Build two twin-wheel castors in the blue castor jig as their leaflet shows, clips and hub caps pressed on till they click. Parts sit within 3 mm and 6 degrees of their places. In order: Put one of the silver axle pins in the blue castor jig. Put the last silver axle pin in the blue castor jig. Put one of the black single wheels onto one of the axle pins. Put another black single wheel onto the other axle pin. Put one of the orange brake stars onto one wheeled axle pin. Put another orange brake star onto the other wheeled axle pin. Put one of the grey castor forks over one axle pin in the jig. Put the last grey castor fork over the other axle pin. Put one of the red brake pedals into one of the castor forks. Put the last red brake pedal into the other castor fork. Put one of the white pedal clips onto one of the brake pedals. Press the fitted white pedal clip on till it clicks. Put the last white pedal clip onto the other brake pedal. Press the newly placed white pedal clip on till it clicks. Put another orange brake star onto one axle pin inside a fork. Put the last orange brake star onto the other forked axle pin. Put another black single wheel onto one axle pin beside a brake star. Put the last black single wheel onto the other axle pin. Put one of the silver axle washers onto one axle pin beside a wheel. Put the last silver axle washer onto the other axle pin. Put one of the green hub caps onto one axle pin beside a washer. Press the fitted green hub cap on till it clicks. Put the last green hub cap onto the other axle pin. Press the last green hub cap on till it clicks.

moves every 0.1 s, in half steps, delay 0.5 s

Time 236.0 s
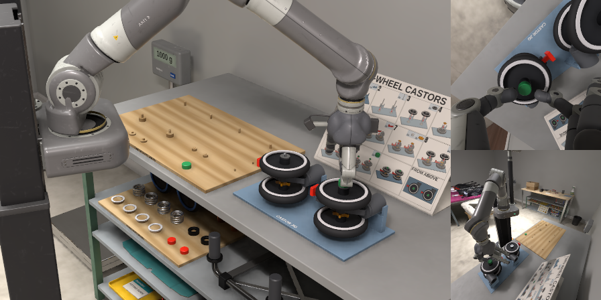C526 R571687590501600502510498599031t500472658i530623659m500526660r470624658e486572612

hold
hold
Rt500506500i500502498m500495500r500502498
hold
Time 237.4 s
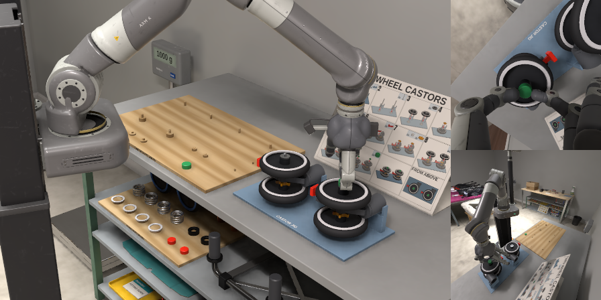C526 R571689590501600502510498599020t500476659i530622659m500519661r470622659e487573612

R500496500i500495504m500495498
hold
Rr500495503
Rt500502499i500500499m500498499r500499501
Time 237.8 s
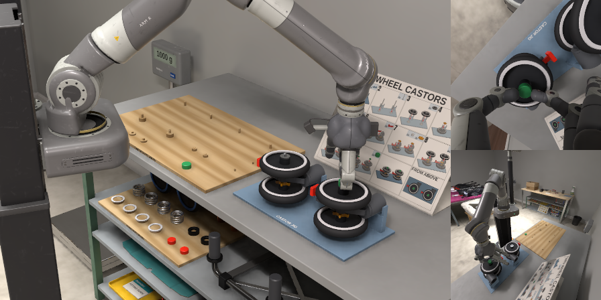C526 R571689590501600502510498599020t500476658i530618663m500519660r470618663e487573612

R500500500t500500499i500502498m500501500r500502499
R500504500t500496500i500505496m500507501r500506496
Rt500493500i500508494m500510500r500508494
Ri500508494m500510500r500509493
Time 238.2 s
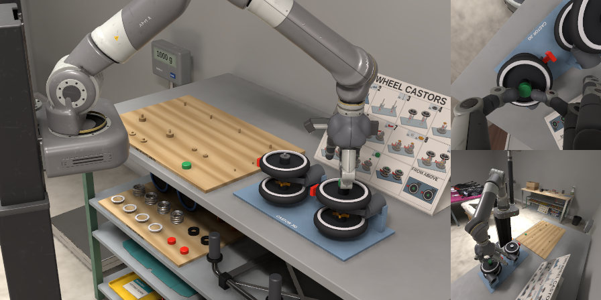C526 R571689590501600502510498599020t500476658i530614666m500519661r470612667e486573612

Ri500507495m500509501r500508493
R498490501500502500500m500503500
R495472503500504500500i500502498m500499500r500504497
R482460514500506500500
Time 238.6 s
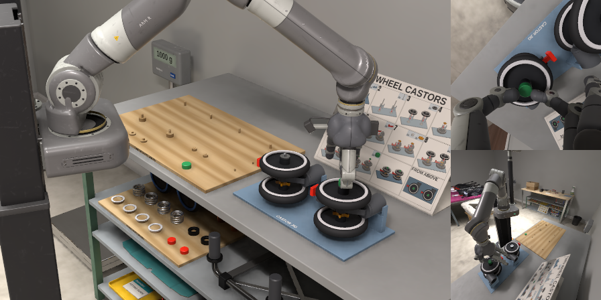C526 R571689590501600502510498599021t500475658i530616664m500520660r470614666e487573612

R460458533500510500500
R441468550500514500500i500503497
R427484563500516500500t500501500
R421500568499516502500e442458538
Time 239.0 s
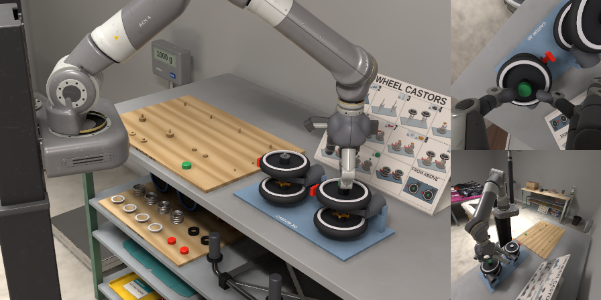C526 R571687590501600502511498599035t500471657i530623659m500529660r470623659e486573612

R420510567499516502500e446464537
R422516566499516502500
R422518566501516502500i500504496
R420520565502516501500
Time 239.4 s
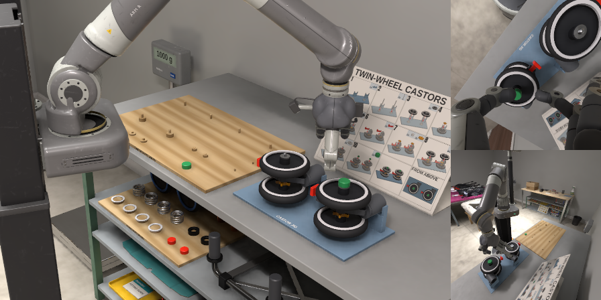C526 R561680599502600502520498598034t500470658i530622659m500527660r470625657e478564616

R420520565500516500500
R421518568499516502500
R421518568501516502500
R422520566502516501500
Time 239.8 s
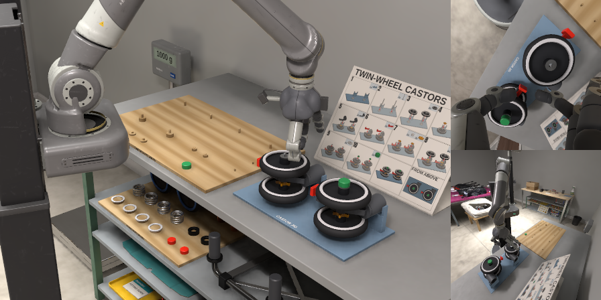C526 R544682614502600501532498595033t500471658i530622659m500527660r470625657e465555623

R420518565502516501500
R422518566499516502500
R422520566499516502500
R422522566502516501500
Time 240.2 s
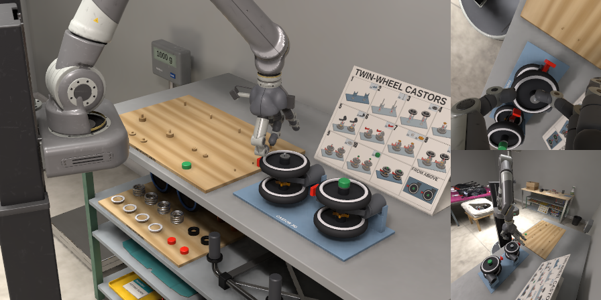C526 R527686628502600501544498590033t500471658i530622659m500527660r470625657e454550628

R422522566502516501500
R422524564502516501500
R422530564502516501500
R425536562499516502500e483508541
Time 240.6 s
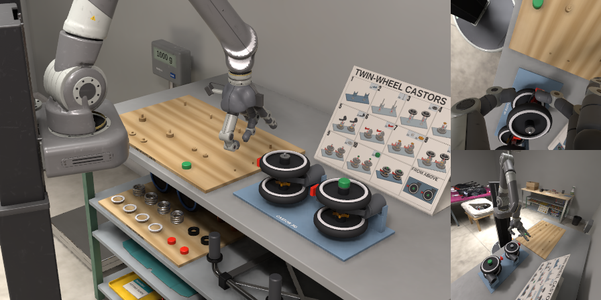C526 R509691643502600501555498584033t500471658i530622659m500527660r470625657e445547630

R428546559499516502500e490514553
R438556554502516501500e503520557
R449566542502514501500
R465562528502512501500
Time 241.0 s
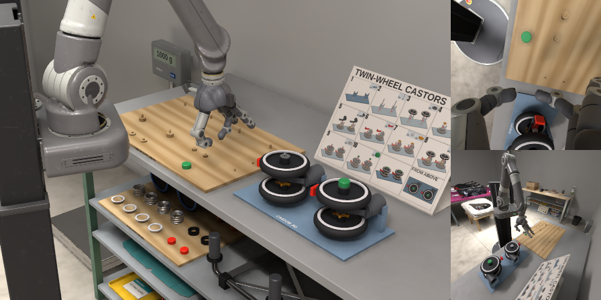C526 R492696658503600502565497576033t500471658i530622659m500527660r470625657e439546634

R482550514502508501500
R493532504502506501500
R499514502
hold
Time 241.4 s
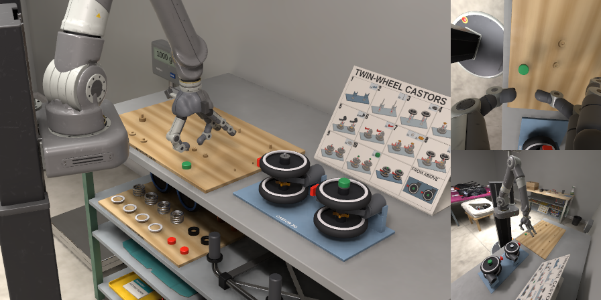C526 R479705669502600501573498568033t500471658i530622659m500527660r470625657e437549646

hold
hold
R501510498
R502520499
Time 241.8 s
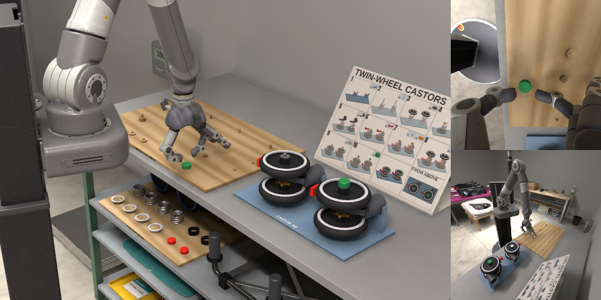C526 R474717673502600501578498563033t500471658i530622659m500527660r470625657e442555655

R502522499
R500516500
R500508500
hold
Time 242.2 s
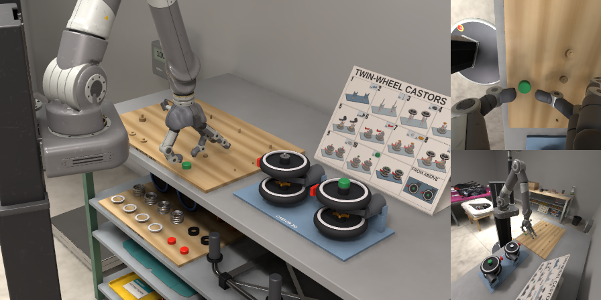C526 R474717673502600501578498563033t500471658i530622659m500527660r470625657e443555655

hold
hold
Rt500505500i500503498m500495500
hold
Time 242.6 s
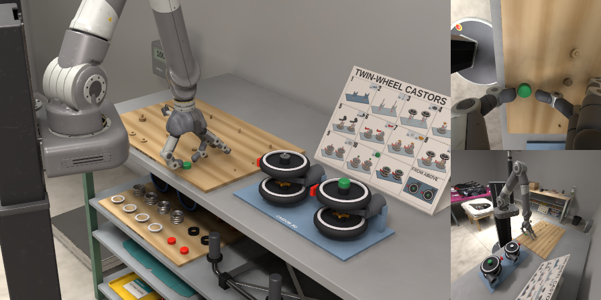C526 R474721673502600501578498563033t500471658i530622659m500527660r470625657e447558657

Rm500495500
Rt500503500m500495500
Rt500503500m500495500
Rt500503500m500495500
Rt500499500m500499500
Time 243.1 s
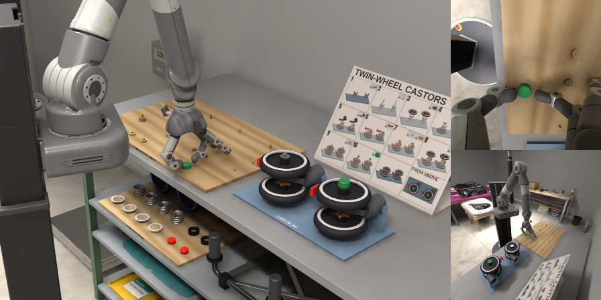C526 R474721673502600501578497563029t500473658i530623658m500525660r470625657e447558657

Rt500500499i500496503m500497498r500497502
R500494500i500493506r500495504
R501480498t500502499i500493506m500496499r500493506
R508460494t500503499i500494505m500497499r500493506
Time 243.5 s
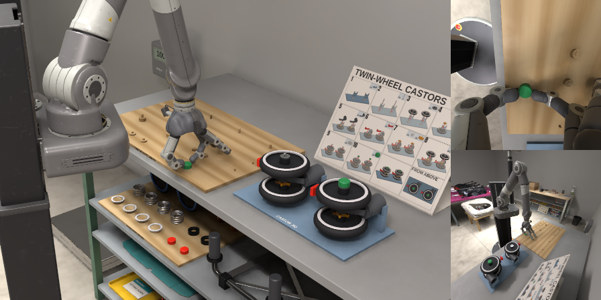C526 R474721673502600501578497563020t500476658i530625657m500520660r470625657e447558657

R523442485i500493505r500492506
R540434474i500494504r500496503
R558436462r500497502
R570442455i500498502r500497502
R578450451
